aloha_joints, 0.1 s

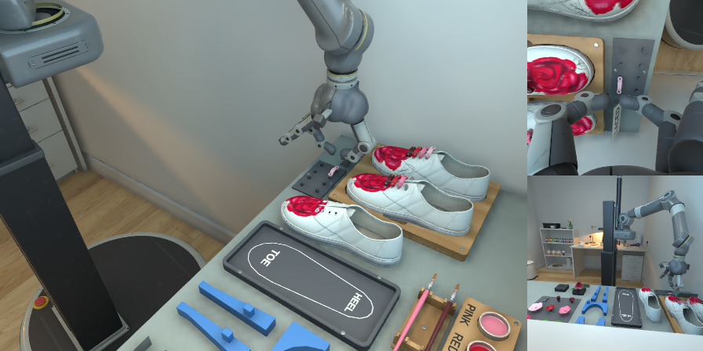R joints 23 67 -41 87 41 54 160, 448 -473 69, 1 -2 -100, -18 98 -2, 12, tips 0 -19 158, 30 124 158, 0 16 160, -30 124 157. Torso joints 848. Base. Camera -174 -943 645, 50 59 -63, 73 -68 -5
[0.401, 1.177, -0.713, 1.516, 0.718, 0.946, 2.788, 0.08, 0.000, -0.019, 0.158, 0.030, 0.124, 0.158, 0.000, 0.016, 0.160, -0.030, 0.124, 0.157, 0.848, 0.000, 0.000, 0.000]

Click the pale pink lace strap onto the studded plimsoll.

[0.407, 1.233, -0.686, 1.497, 0.754, 0.918, 2.790, 0.08, 0.000, -0.018, 0.158, 0.030, 0.124, 0.158, 0.000, 0.016, 0.160, -0.030, 0.124, 0.158, 0.848, 0.000, 0.000, -0.001]
